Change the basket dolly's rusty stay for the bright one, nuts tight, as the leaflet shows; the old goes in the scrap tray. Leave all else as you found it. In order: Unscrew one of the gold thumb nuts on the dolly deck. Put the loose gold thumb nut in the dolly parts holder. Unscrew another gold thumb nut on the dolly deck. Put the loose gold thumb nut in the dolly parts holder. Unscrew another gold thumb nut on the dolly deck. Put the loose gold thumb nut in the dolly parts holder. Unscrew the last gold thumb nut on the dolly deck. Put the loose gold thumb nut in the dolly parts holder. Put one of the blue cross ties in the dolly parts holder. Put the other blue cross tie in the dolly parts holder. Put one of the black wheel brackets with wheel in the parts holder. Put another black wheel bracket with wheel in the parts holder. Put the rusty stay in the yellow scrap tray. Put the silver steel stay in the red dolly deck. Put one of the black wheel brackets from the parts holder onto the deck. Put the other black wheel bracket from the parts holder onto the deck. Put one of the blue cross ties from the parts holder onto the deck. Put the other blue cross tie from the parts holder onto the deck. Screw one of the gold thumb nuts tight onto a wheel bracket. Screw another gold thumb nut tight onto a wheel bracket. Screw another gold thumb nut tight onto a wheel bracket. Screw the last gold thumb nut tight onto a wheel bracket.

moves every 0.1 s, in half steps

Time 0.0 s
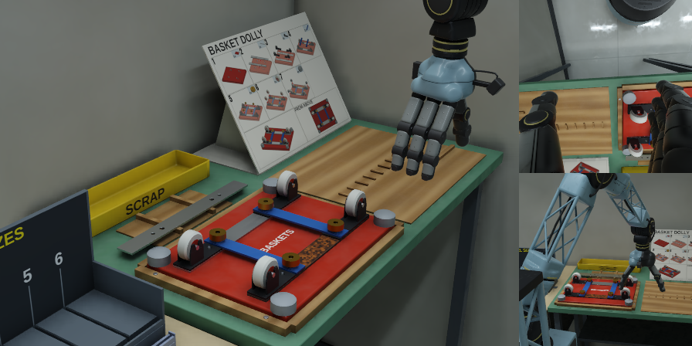C523 R581631581499600500435500424152t500408676i530590678m500590678r470590678e636492506

hold
Ri500503499r500503499
Ri500513494r500513494
Ri500520490r500520490
Ri500527483r500527483
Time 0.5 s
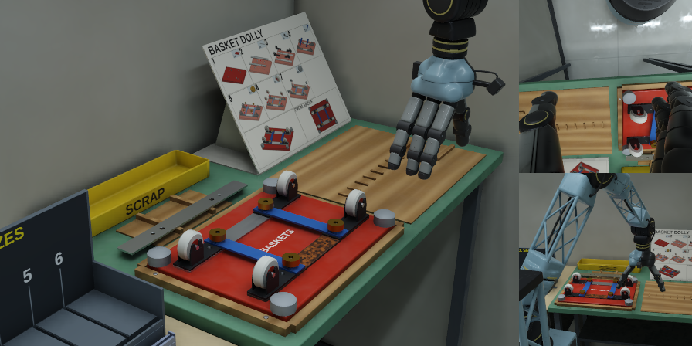C523 R581631581499600500435500424152t500408676i530606671m500590678r470606671e636492506

Ri500521485r500521485
Ri500514489r500514489
Ri500507494r500507494
hold
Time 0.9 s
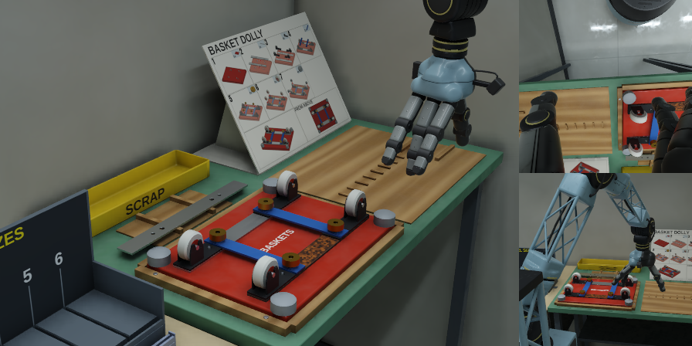C523 R581631581499600500435500424152t500407676i530623658m500590678r470623658e636492506

hold
R483500489500516500500t500504500m500497500
R456500473500540500500t500507500m500493500
R425500455500556500500t500510500m500490500
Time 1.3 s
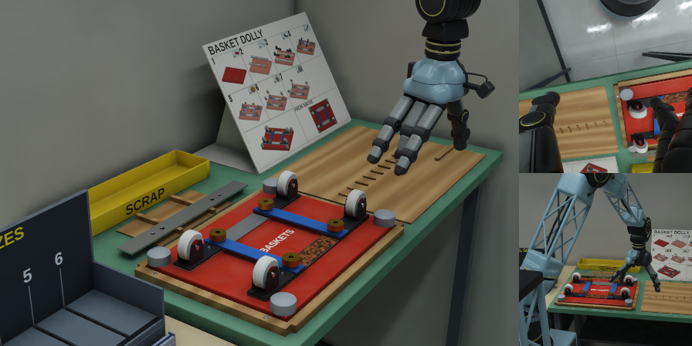C523 R575631577499600500422499437148t500413676i530624657m500584679r470624657e634492504

R406500444500562500500t500510499m500490499
R395500437502562499500t500510499m500490499
R391498432500562500500t500508500m500490500
R389498431500562500500t500507500m500490500
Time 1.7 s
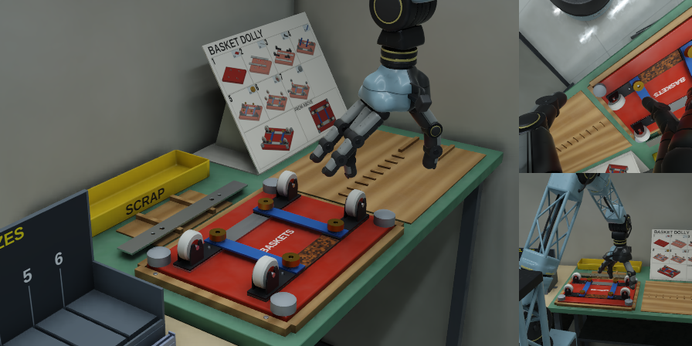C523 R554631564500600500403500478124t500424676i530625657m500571678r470625657e621491499

R392498434500562500500t500506500m500489500
R389500433500562500500t500507500m500489500
R389500433500562500500t500507500m500489500
R389500433500562500500t500508500m500489500
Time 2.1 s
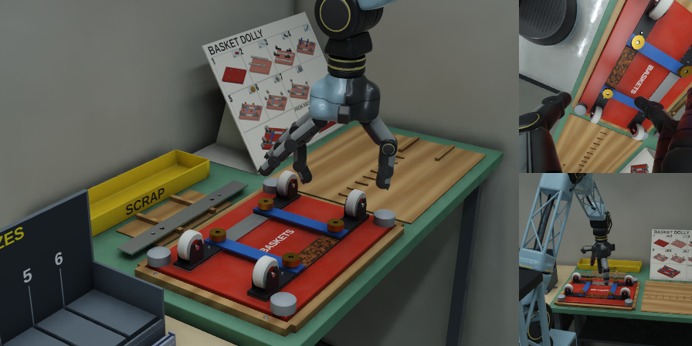C523 R534631552500600500401500517105t500431676i530625657m500559678r470625657e607492494

R389500433501560502500t500508500m500489500
R392500434501560502500t500509499m500489500
R397500437501562502500t500509499m500489500
R414512450500556500500t500509500m500488500
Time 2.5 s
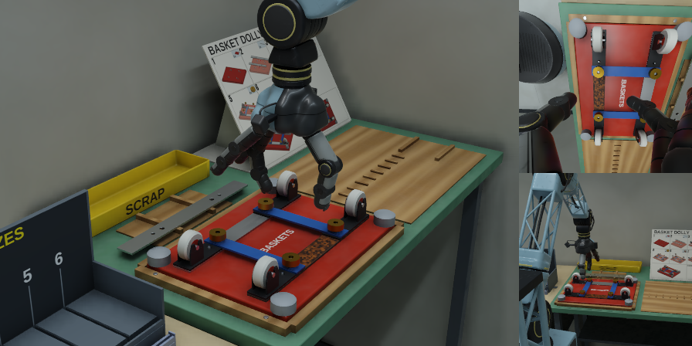C523 R509631536500600500422500562080t500441676i530625657m500544678r470625657e593496488

R440526464500546500500t500509500m500488500
R470530481501530502500t500510500m500488500
R489516493501514502500t500510500m500495500
Rt500511500m500496500
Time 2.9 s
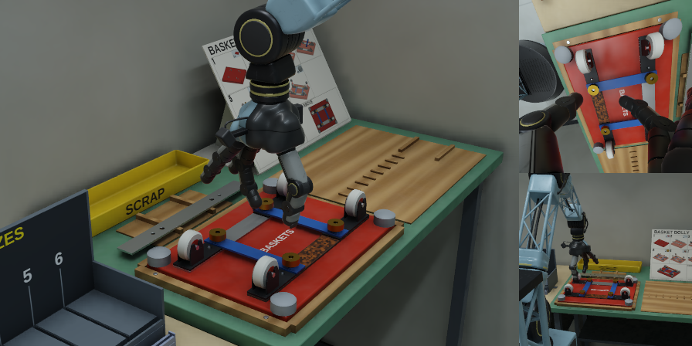C523 R503636533501600500435500576059t500450676i530625657m500533678r470625657e585499486

Rt500511500
Rt500512500
Rt500501500m500497500
Rt500509498i500496503m500484496r500496503
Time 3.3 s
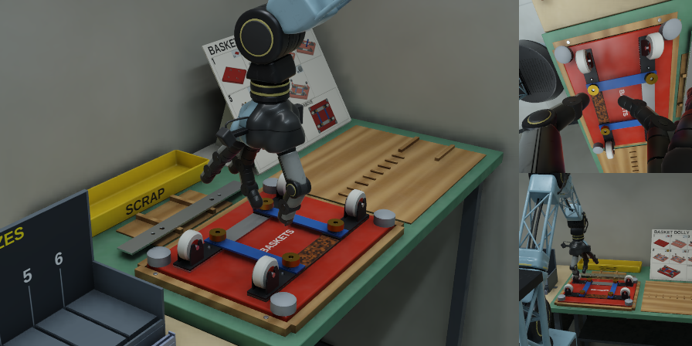C523 R503636533500600500434500576045t500461676i530624657m500530678r470624657e585499486

Rt500502500i500501500m500500501r500501500 B502500500
Rt500505500i500501499m500504501r500501499 B512500500
B527500500
B542500500
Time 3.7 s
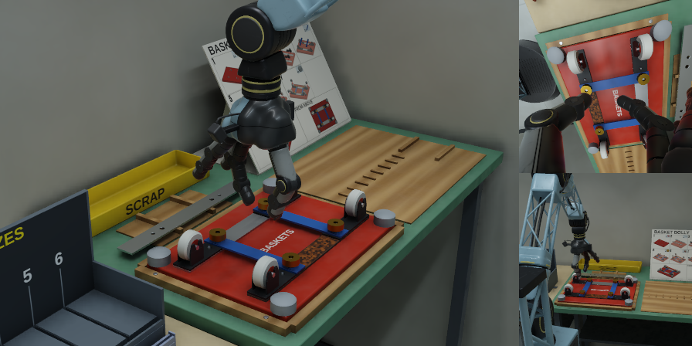C523 R498635537500600500434500575041t500466676i530624657m500530678r470624657e581499489

B551500500
B552500500
B546500500
R502498499 B534500500
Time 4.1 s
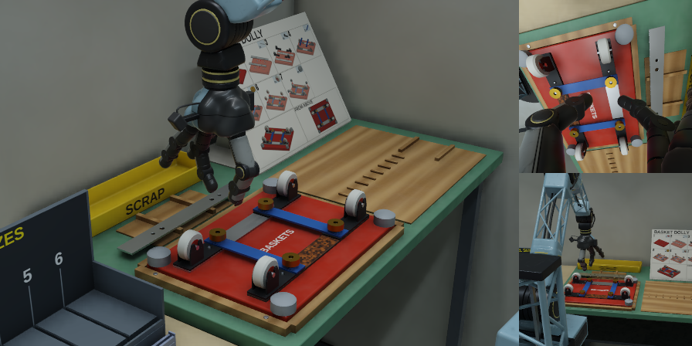C523 R483636551500600500434500575041t500466676i530624657m500531678r470624657e566499502

B517500500
hold
hold
hold
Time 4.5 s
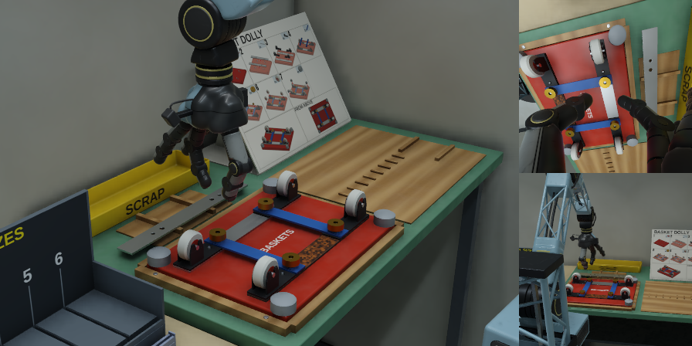C523 R481635552500600500434500575041t500466676i530624657m500531678r470624657e563499505

hold
hold
hold
hold
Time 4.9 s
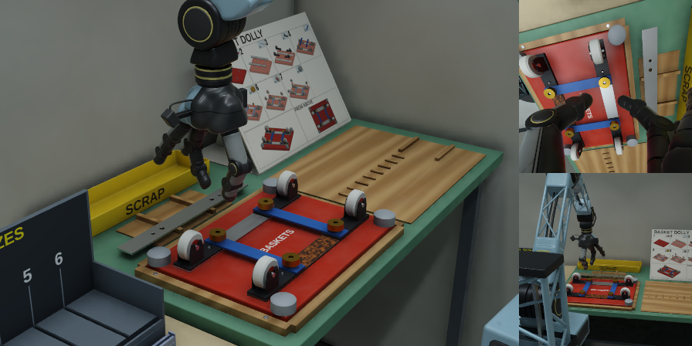C523 R481636552500600500434500575041t500466676i530624657m500531678r470624657e563499505

R501514497
R503530497
R501554497
R500566500
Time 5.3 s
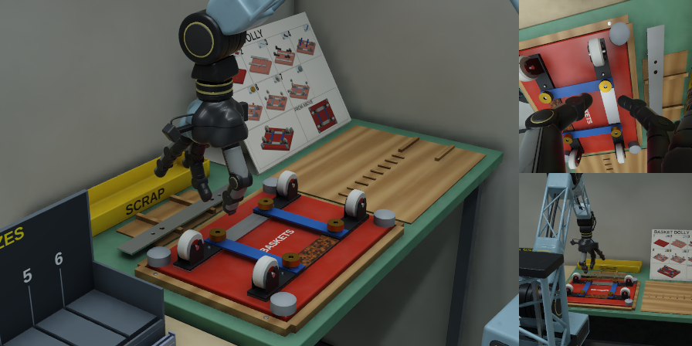C523 R481641552500600500434500575041t500466676i530624657m500531678r470624657e561501506

R500564500
R502550499
R502526499
hold
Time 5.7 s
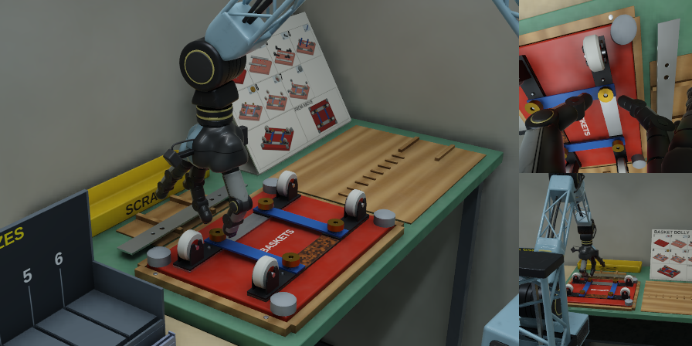C523 R481652551500600500434500575041t500466676i530624657m500531678r470624657e556505509

hold
hold
R484518484
R464534477
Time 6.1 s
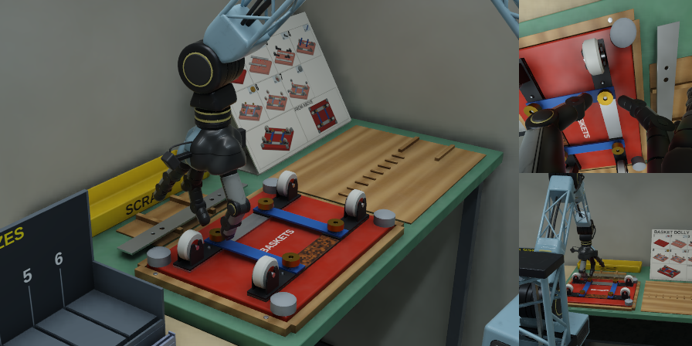C523 R479654550500600500434500575041t500466676i530624657m500531678r470624657e556506509

R451530498
R456512532
R501500538
R543500525
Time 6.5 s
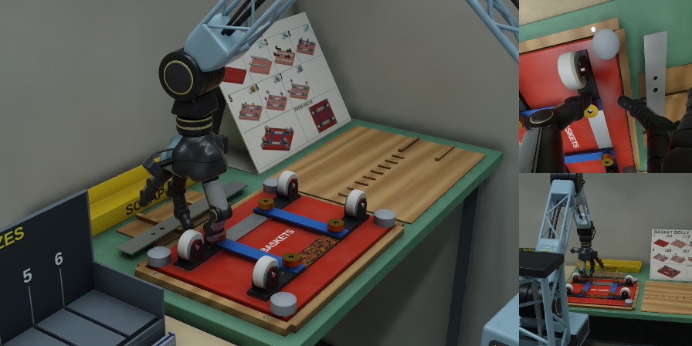C523 R474657553501600500435501576042t500465676i530624657m500531678r470624657e550511511

R555500540501500502500t500502500
R548500557t500504500
R558500509t500509499
R571500437t500512499
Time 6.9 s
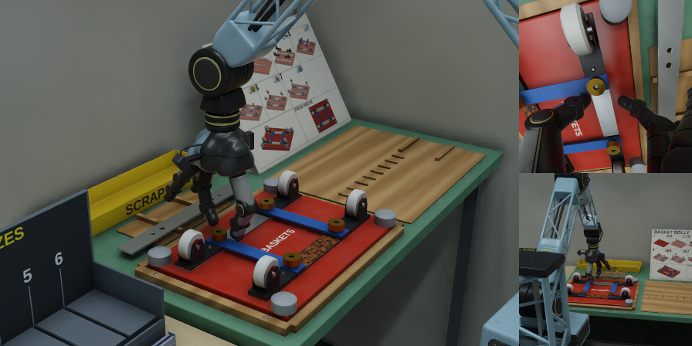C523 R486657557500600499435500576042t500466676i530624657m500531678r470624657e556508514

R532496423t500505499
R473498459t500501500
R449504463t500499500
R456500448m500496499
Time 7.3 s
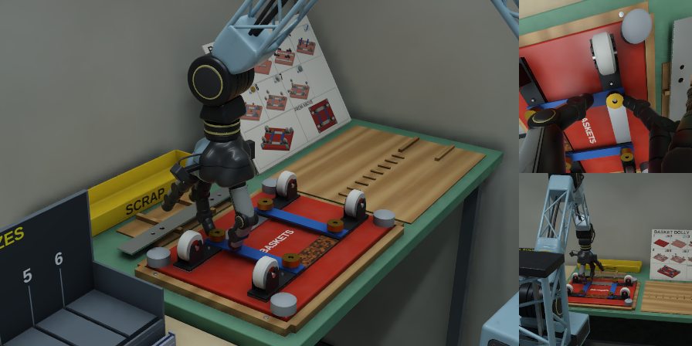C523 R483657546500600500435500576048t500468676i530624657m500540680r470624657e556505508

R443498495m500491498
R427502564t500499500m500487498
R469504575m500495499
R530500542m500501500
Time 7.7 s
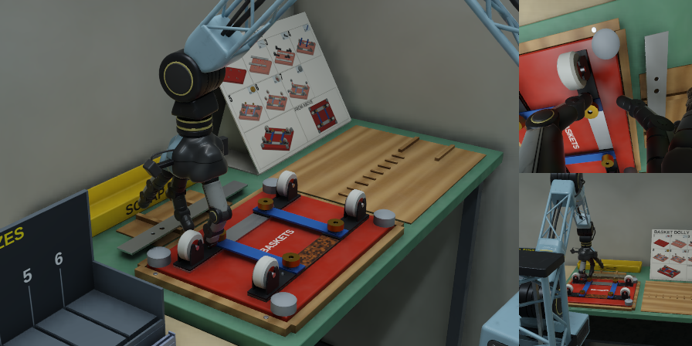C523 R474657553500600499435501576039t500466676i530625657m500529678r470625657e550511511

R555496542
R548500557
R558502509t500508498
R572498439t500511498
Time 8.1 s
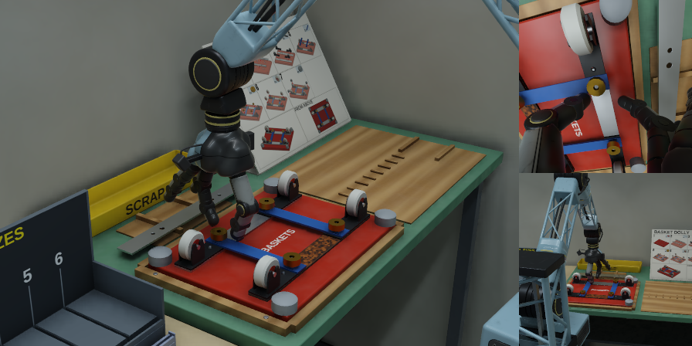C523 R486657556500600499435500576042t500465676i530625657m500531678r470625657e556508514

R530496424t500506499
R470498458t500501500
R446504462
R456500448m500496499
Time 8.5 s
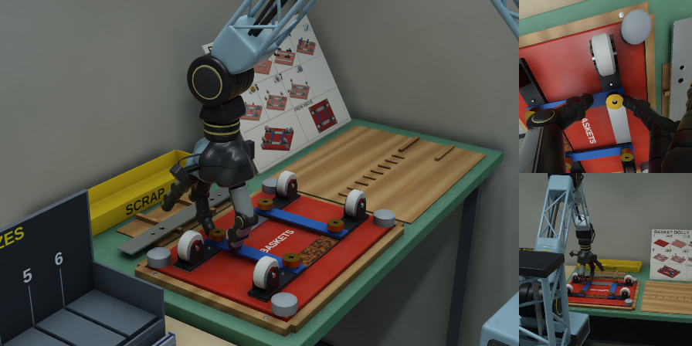C523 R483657546500600500435500576048t500468676i530625657m500539679r470625657e556505508

R446498496m500492499
R429500563t500499500m500489498
R467504575m500496500
R527500541m500500501
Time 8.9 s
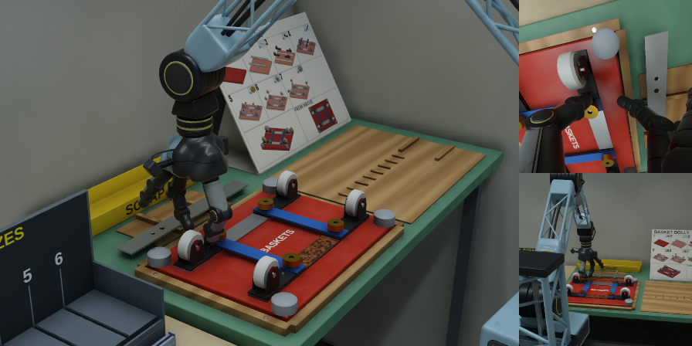C523 R474657553500600499435501576040t500466676i530625657m500530678r470625657e550511511

R553496543e531490527
R548500557t500503500m500501500
R561502510t500508499
R572500439t500512499
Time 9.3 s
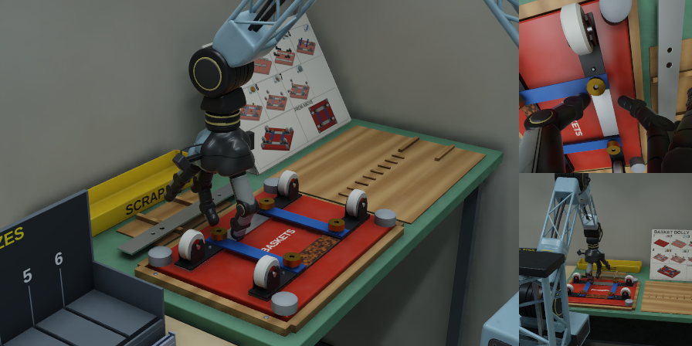C523 R486657557500600499435500576042t500465676i530625657m500531678r470625657e556508514

R530496424t500506499
R470498458t500501500
R448504461
R458502447m500496499
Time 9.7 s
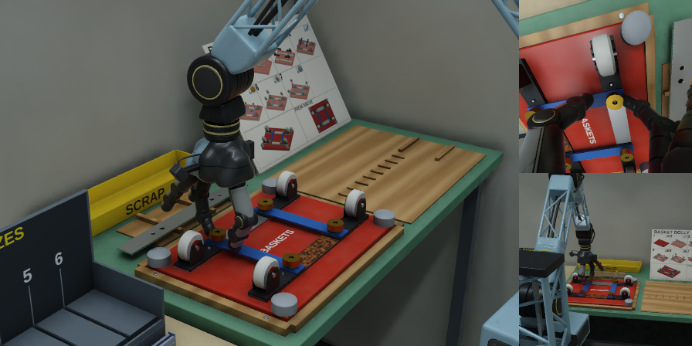C523 R484657548500600500435500576046t500468676i530625657m500538679r470625657e556505508

R446498498t500499500m500491499
R428500566m500488498
R468504577m500496499
R530502542m500501500
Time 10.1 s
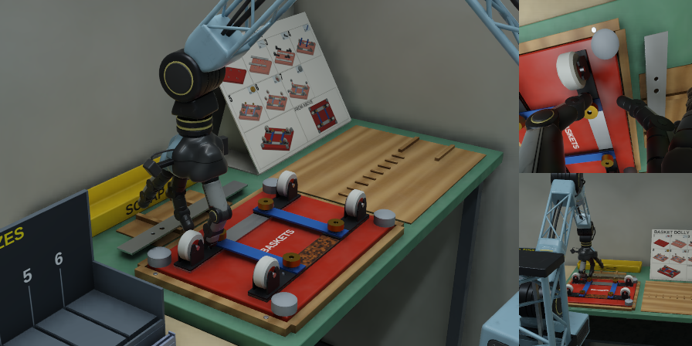C523 R473657553500600499434501576040t500466676i530625657m500529678r470625657e550511511

R555496542
R548500557
R558502509t500508498
R572500439t500512498
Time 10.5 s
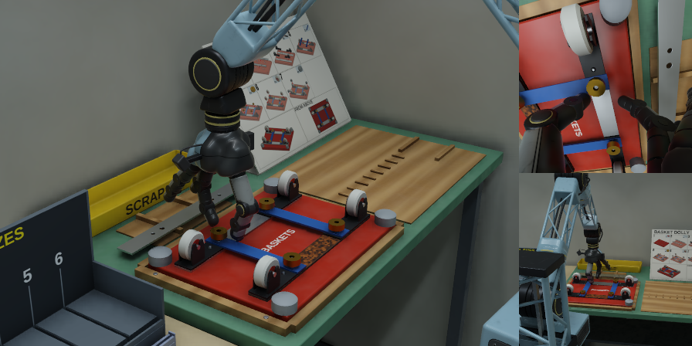C523 R484657559500600499435500576044t500463676i530625657m500531678r470625657e556508514

R533496425t500506499
R473498459t500501500
R446504462t500499500
R456500448m500496499
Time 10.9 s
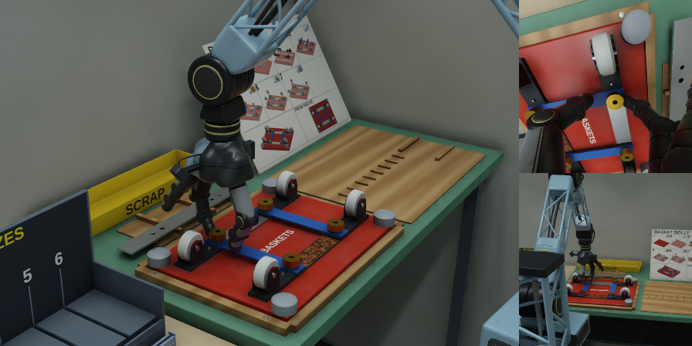C523 R483657546500600500435500576048t500468675i530625657m500539679r470625657e556505508

R444498497m500491499
R427500564m500488498
R467504575m500496499
R529500541m500501500
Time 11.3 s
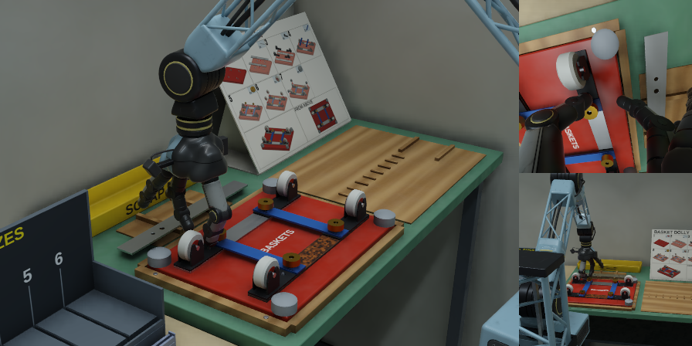C523 R474657553500600499435501576040t500466676i530625657m500529678r470625657e550511511

R555496542t500501500
R545500561
R538502535t500508499
R539500484t500512498
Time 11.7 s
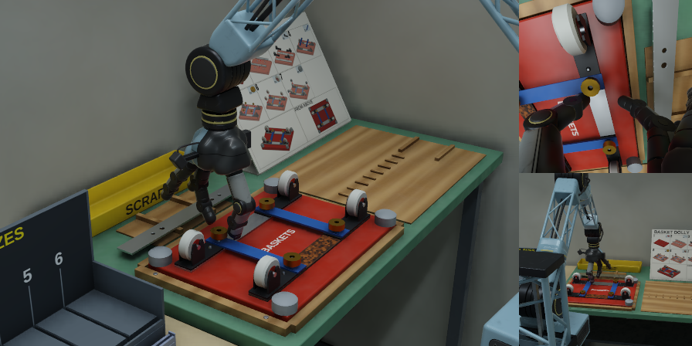C523 R484657559500600499435500576043t500464676i530625657m500531678r470625657e555509514

R530498464
R512498481t500502500
Rt500499500
hold
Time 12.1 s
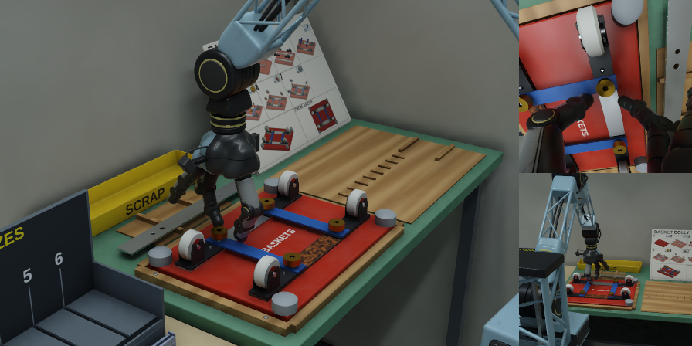C523 R486657556500600500434500576039t500468675i530625657m500531678r470625657e557506512

R504498494
R521500476
R531498457
R501496461
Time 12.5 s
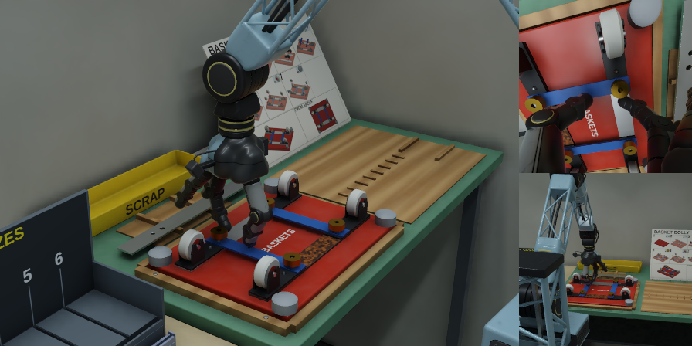C523 R490656550500600500435500576042t500467675i530625657m500533678r470625657e559504510

R457498475
R444502461
R456502448m500495499
R444498499m500491499
